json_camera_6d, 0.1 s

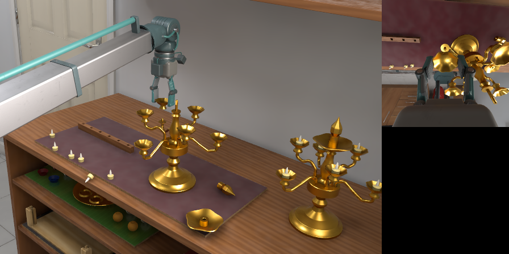R -89 -87 1376, -5 93 37, 84 24 -48, 51. Base. Camera 721, 7 -91 -41
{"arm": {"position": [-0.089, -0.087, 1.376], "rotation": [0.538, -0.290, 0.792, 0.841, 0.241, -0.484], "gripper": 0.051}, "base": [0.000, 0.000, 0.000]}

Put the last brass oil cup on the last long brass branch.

{"arm": {"position": [-0.092, -0.061, 1.387], "rotation": [0.538, -0.290, 0.792, 0.841, 0.241, -0.484], "gripper": 0.041}, "base": [0.000, 0.000, 0.000]}
